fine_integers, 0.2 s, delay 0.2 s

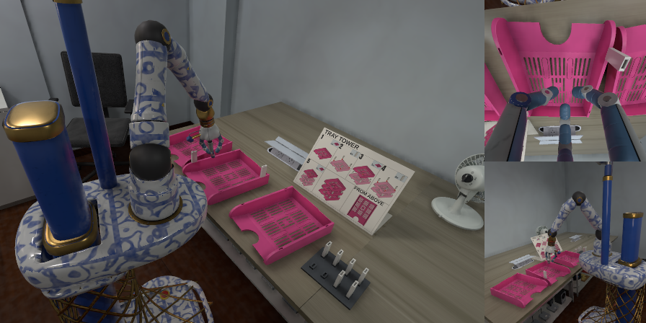R 366 311 161, 20 4 -98, 34 93 11, 25, tips 0 -21 147, 18 11 147, -18 10 146. Base. Camera -28 -650 822, 41 72 -56, 89 -44 10
36648,31061,16062,5272,28968,1092,2539,0,-2088,14694,1777,1066,14672,-1789,999,14625,0,0,0

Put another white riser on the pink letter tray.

41506,20109,15445,4915,28999,1095,2526,0,-2087,14698,1770,1051,14676,-1762,997,14612,3,-7,-1
